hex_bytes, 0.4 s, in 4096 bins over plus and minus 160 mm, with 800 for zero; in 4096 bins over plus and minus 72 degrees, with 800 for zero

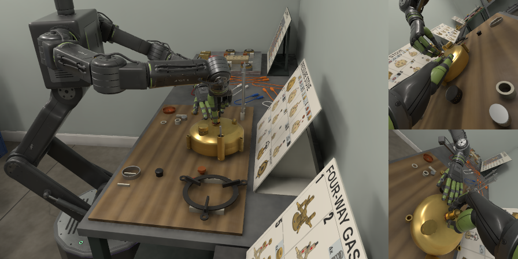R 45 485 1009, 0 100 1, 11 -1 99, 22, tips 15 28 125, 24 64 126, 7 65 126, -10 40 66, -21 39 59. L 10 570 1144, 8 93 -37, -17 38 91, 30, tips 55 -104 74, 27 -143 97, 4 -154 101, -18 -145 98, -40 -123 85. Base. Camera 601, -3 46 89, 100 5 0

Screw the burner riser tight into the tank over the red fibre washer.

7F38017FD8077F5A36F438168A77C47EA7987E37FE79E7DE8017FF7D180C80D7D37FC802802800800800D7B8008008008008008007FB7F38008007F67F4800800800800800800
